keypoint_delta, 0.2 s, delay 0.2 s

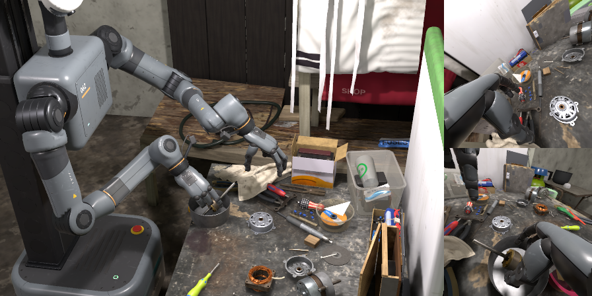R -83 1187 1499, 33 91 25, 52 5 -85, 39, tips 17 8 124, 27 84 125, 6 44 75, -13 41 66. L 85 1093 1521, 0 100 -1, -97 1 23, 84, tips 17 3 123, 28 -96 124, 6 -97 124, -13 -41 66. Camera 1251, -2 55 83, 100 4 0

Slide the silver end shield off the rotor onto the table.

R492425494497500504502500497t500500500i500500500m500500500r500500500 L500500500505500499496500501t500501500i500500500m500500500r500500500
